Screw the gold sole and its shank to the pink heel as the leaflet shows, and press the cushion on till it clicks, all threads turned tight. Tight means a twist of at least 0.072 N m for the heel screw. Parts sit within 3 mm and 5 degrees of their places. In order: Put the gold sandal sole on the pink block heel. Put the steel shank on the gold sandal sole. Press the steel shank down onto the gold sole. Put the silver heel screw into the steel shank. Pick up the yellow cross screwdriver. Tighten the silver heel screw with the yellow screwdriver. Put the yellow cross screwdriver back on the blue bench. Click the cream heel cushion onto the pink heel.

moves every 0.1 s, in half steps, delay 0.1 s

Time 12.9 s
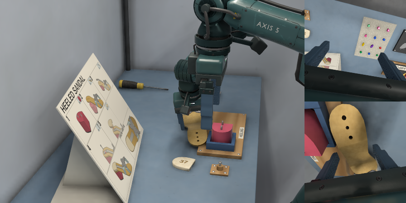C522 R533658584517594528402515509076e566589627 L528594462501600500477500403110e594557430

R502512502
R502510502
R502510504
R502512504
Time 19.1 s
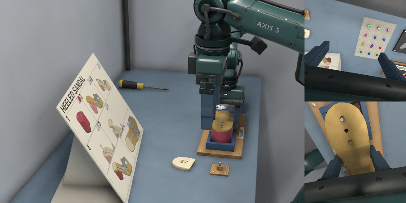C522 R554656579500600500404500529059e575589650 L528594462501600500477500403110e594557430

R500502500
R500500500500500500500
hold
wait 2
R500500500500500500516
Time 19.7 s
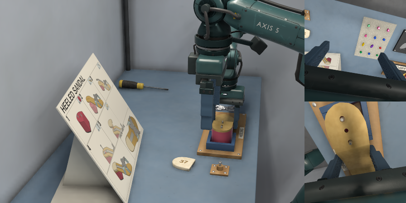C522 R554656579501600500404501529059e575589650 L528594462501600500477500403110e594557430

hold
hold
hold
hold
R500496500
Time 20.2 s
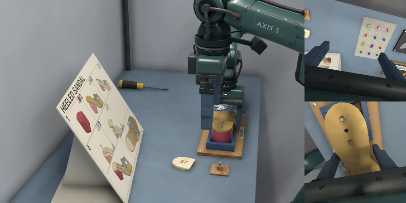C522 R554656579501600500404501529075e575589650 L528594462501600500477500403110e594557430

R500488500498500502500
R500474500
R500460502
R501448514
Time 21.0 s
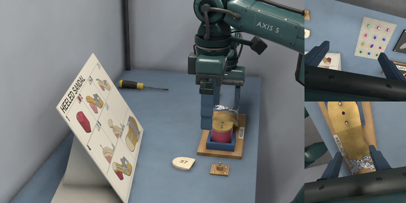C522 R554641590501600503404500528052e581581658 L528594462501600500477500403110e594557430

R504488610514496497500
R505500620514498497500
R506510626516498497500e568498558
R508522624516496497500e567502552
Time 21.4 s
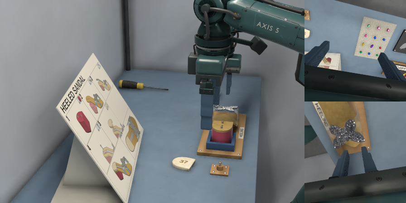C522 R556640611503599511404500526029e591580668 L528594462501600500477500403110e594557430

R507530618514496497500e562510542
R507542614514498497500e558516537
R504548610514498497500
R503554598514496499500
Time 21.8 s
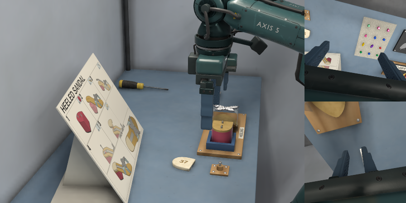C522 R557648639505597522403500524029e607583679 L528594462501600500477500403110e594557430

R504558584512498499500
R504552564508498499500
R504546546
R502534526502500500500
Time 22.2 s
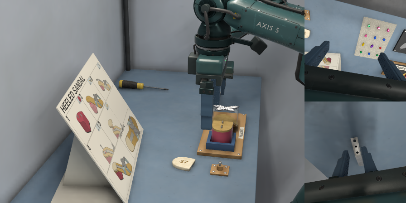C522 R558660654506596528403500522029e613588682 L528594462501600500477500403110e594557430

R501522512
R500510502
hold
hold
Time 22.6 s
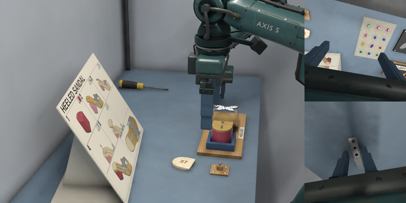C522 R559663656506596528403499523029e614589682 L528594462501600500477500403110e594557430

R500500500
R501502506
R501502510502500498500
R503504512
R501504510
R501502512
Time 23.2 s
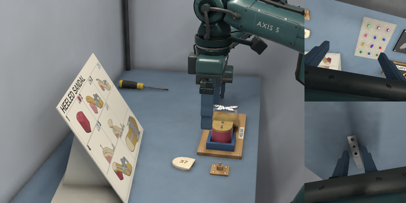C522 R559663658507596529403500523029e614589682 L528594462501600500477500403110e594557430

R501502512500502500500
R503504510
hold
R500502502
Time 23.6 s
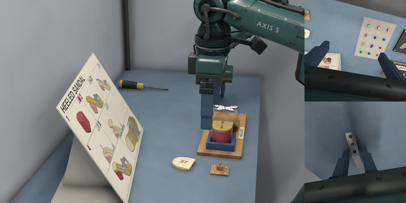C522 R559664660507596529403500524029e616589683 L528594462501600500477500403110e594557430

R500502500502500500472
hold
hold
hold
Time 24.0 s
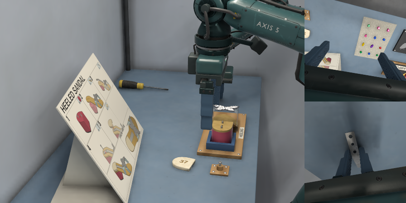C522 R559664660507595529403500524017e615589682 L528594462501600500477500403110e594557430

hold
hold
R500494500
R498486498
R495472492
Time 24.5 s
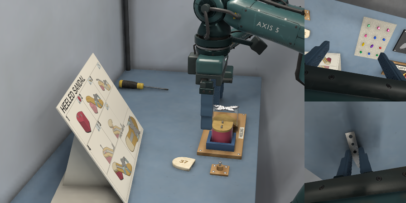C522 R559663660507595530403500524016e615589682 L528594462501600500477500403110e594557430

R493462485498500500500
R483452465
R471446442496500500500e460476484
R461446421496500500500e437472470
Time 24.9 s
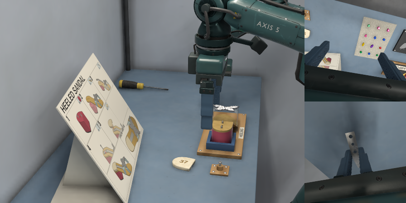C522 R556653652507596528403500523016e611585681 L528594462501600500477500403110e594557430

R455446408494500501500
R454450400492500503500
R456452396492500503500
R458456393492500501500
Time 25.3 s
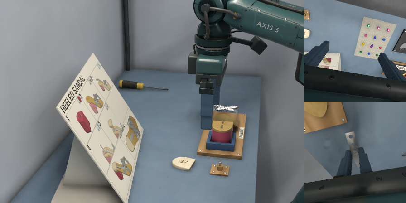C522 R546642631506597523403500523016e595581671 L528594462501600500477500403110e594557430

R462458391492500501500
R466464389490500503500e440480437
R471468386490500503500e444482433
R479478381488500503500e447490431
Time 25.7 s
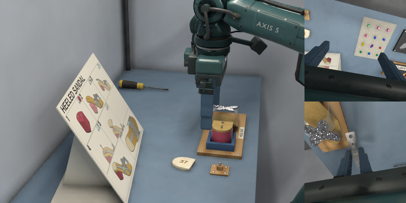C522 R538634608505598517403501524016e582577658 L528594462501600500477500403110e594557430

R489490381486498503500
R505508385486498503500
R522524391484500503500
R534538408486500503500
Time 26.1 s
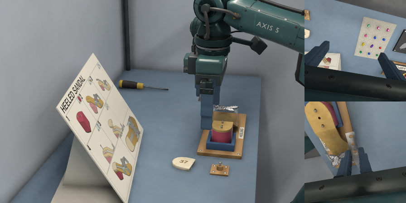C522 R538634586503600509403501523016e575577647 L528594462501600500477500403110e594557430

R537542428488500503500
R532536455490500503500
R524524476
R511512491496500500500
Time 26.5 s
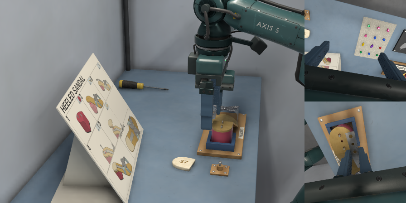C522 R545642572500600501403500523016e571582642 L528594462501600500477500403110e594557430

R504504496
hold
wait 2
R504502502
R508504501
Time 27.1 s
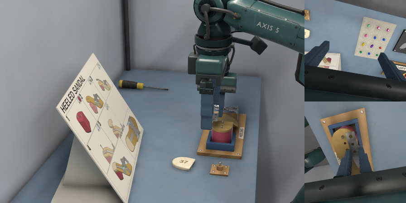C522 R546643571500600500403500523016e571584642 L528594462501600500477500403110e594557430

R508506499
R508506499
R510506499500498500500
R510504499
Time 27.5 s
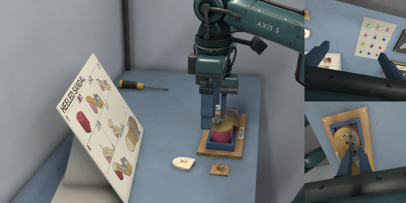C522 R548644571500600500403500523016e571584642 L528594462501600500477500403110e594557430

R508504499
R508506501
R510506501502498500500
R510506499
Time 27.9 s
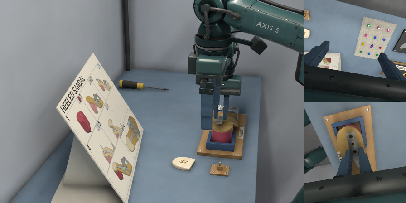C522 R549645571500600500402500522016e572584643 L528594462501600500477500403110e594557430

R508506497
R504508500
R502508500
R500510500
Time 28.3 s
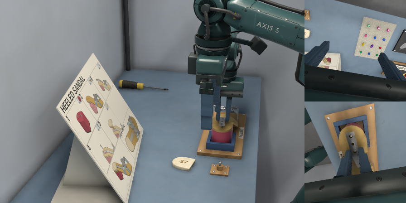C522 R551647571500600501402500521016e571585643 L528594462501600500477500403110e594557430

R500510500
R500510500
hold
hold
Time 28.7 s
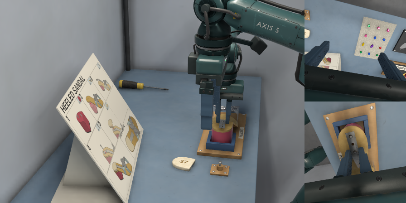C522 R551649571500600501402500521016e571586642 L528594462501600500477500403110e594557430

R500504500500500498511
hold
R500504502500500500500
hold
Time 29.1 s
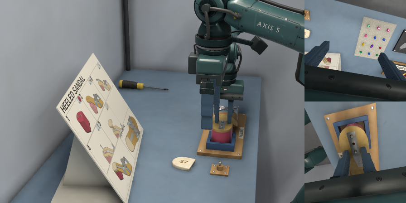C522 R551649571501600500402500521027e571586643 L529594462501600500477500403110e594557430

R500502502
R498496502
R498486500
R500472496
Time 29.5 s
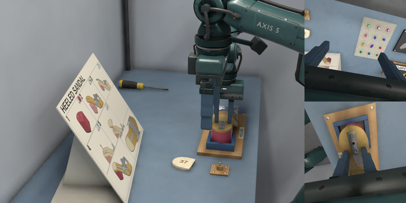C522 R551648571500600500402500521027e571586643 L528594462501600500477500403110e594557430

R501464490500500500493
R499466470
R495476448
R493494424
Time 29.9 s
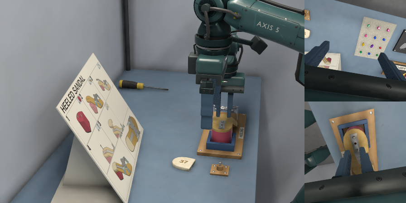C522 R551641565501600500402500521020e569582637 L528594462501600500477500403110e594557430

R487510407500502500500
R484522397
R485524399
R485530405498500502500
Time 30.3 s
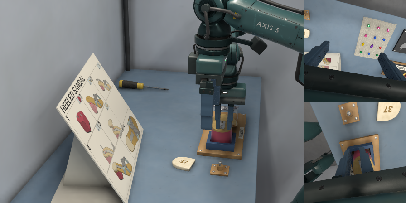C522 R548644545501600501402501522020e564585617 L528594462501600500477500403110e594557430

R484534417
R488536439
R492534461
R496528482
